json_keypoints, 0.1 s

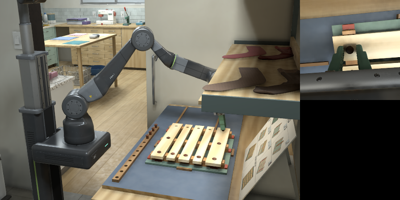R 726 133 77, 18 0 -98, -1 -100 0, 25. Base. Camera 858 -1387 685, -29 91 -30, 96 30 -2
{"arm": {"points": [704.0, 133.4, 195.3, 726.4, 155.3, 77.3, 725.9, 110.7, 77.4]}, "base": [0.0, 0.0, 0.000]}

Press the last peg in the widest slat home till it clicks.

{"arm": {"points": [722.9, 132.7, 203.5, 727.5, 154.9, 83.5, 727.0, 110.3, 83.5]}}
